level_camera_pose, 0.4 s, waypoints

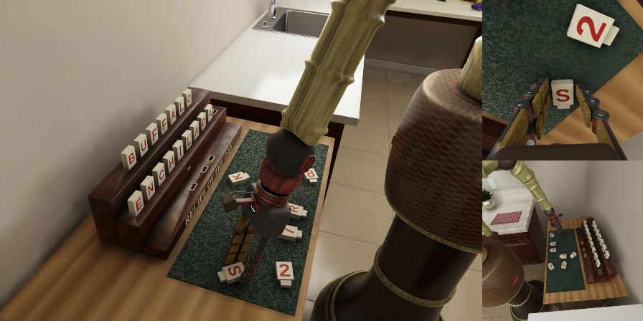R 32 612 465, -25 96 -11, 38 -1 -92, 42. Camera 645, 3 60 80, 100 -5 0
R508653366475596489538499408042

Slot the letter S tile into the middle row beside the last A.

R508653366475596489538499408025
